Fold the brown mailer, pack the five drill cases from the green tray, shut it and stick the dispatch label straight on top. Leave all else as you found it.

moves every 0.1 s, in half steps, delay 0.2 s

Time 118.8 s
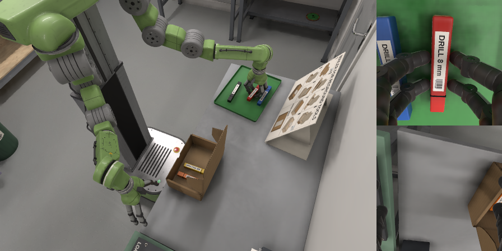C556 R444742327524597495521500598126t519426647i518574647m482574647r482426647e401706398 L565775479500600500420500560020t519518646i518482646m482481646r482518646e490701490

Lt500494498i500508497m500507498r500491497
L498486501t500486494i500519491m500519492r500480491
L494472498t500479490i500529484m500529485r500471484
L481442485r500472485
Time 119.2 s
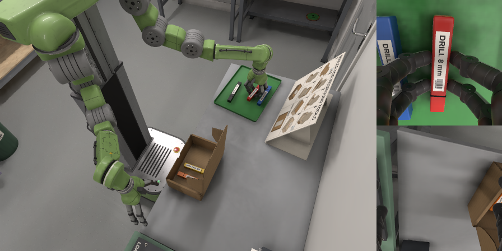C556 R444742327524597495521500598126t519426647i518574647m482574647r482426647e401706398 L566775479500600500420500560016t519517646i518485646m482484645r482516646e490701490

L461422469500504500500i500528485
L441424451500520500500
L426442438500536500500
L418458430499546502500
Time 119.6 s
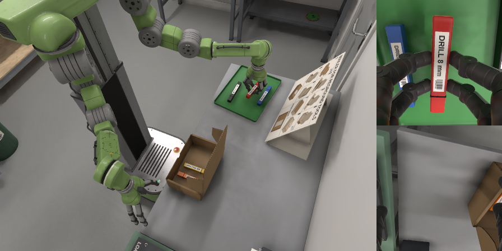C556 R444742327523597495521500598126t519426647i518574647m482574647r482426647e401706398 L562764476501600500420501560013t519515645i518486645m482485645r482514645e485700490

L416470427501548502500
L415478425501550502500
L415482423499550504500
L415486423499550504500
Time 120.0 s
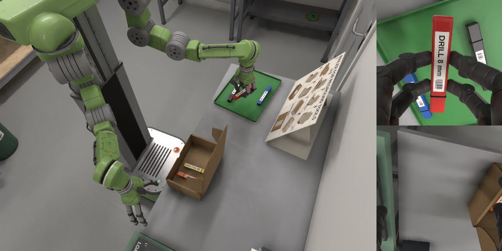C556 R444742327524597495521500598126t519426647i518574647m482574647r482426647e401706398 L546754462502600500441501581013t519515645i518486645m482485645r482514645e472700487

L415488423499550502500
L414492421499550502500
L414494419499550502500
L417496417499550502500
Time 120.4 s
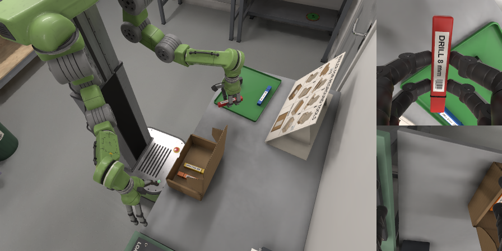C556 R444742327524597495521500598126t519426647i518574647m482574647r482426647e401706398 L529751446501600500473500596013t519515645i518486645m482485645r482514645e462700485

L419498418499550502500
L421498416499550502500
L422498414499550502500
L425500411499548502500
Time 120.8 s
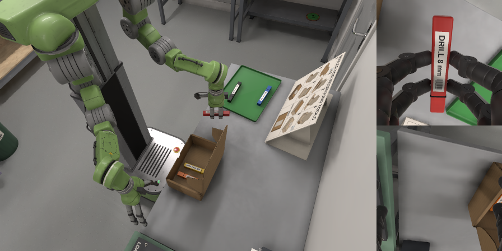C556 R444742327524597495521500598126t519426647i518574647m482574647r482426647e401706398 L514750431501600500504500600013t519515645i518486645m482485645r482514645e456701482

L432502409499542502500
L444504402499526502500
L458504397
L480506399
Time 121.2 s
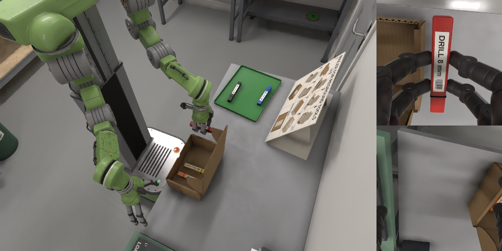C556 R444742327524597495521500598126t519426647i518574647m482574647r482426647e401706398 L496751410501600501542499591013t519515645i518486645m482485645r482514645e455700474

L499508413
L506504448
L502500484496500499500
hold
